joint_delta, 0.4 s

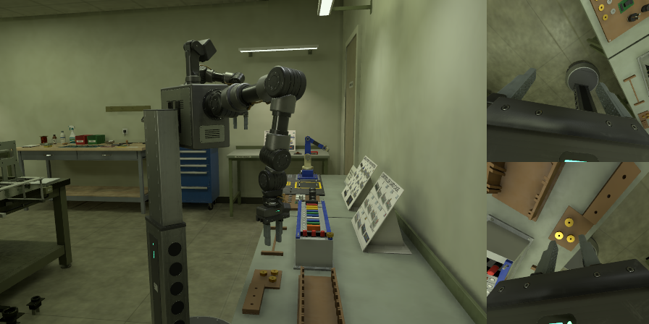R joints -4 104 -94 115 8 -11 -8, 40 -605 156, 0 0 -100, -99 -10 0, 39. L joints 131 40 -130 101 -73 28 144, 520 362 478, 0 0 -100, 0 -100 0, 110. Torso joints 927. Base. Camera -685 -1577 605, 53 84 -15, 84 -53 -2

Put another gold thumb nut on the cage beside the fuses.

R499364507374496488482500 L500502499501500499499500 B500500500
